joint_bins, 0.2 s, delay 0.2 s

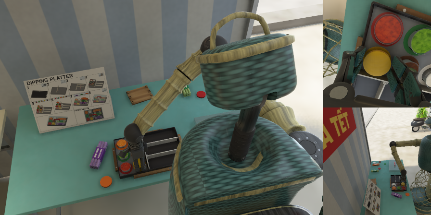R joints 97 -6 57 109 85 56 23, 450 239 850, 0 0 -100, 100 3 0, 60. Torso joints 765. Base. Camera -292 244 2039, 66 -12 -74, -21 -98 -3

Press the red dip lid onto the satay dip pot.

134 132 133 133 134 131 126 135 128 128 128 128
